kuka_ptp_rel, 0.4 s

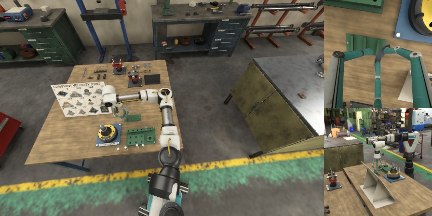R joints 90 78 -84 104 90 -98 28, 493 -521 82, -9 -3 -100, 100 -3 -8, 35, tips 0 -23 200, 21 12 199, -22 12 200. Torso joints 313. Base. Head -76 56. Camera 50 -81 986, 13 -54 -83, -97 -24 0

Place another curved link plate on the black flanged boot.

PTP_REL {A1 0.32, A2 -6.31, A3 0.80, A4 2.39, A5 -0.53, A6 -4.17, A7 -13.49}
GRIP(19.9)
SET_index({index_x -1.3, index_y -0.5, index_z 0.1})
SET_middle({middle_x 1.3, middle_y -0.1, middle_z -0.7})
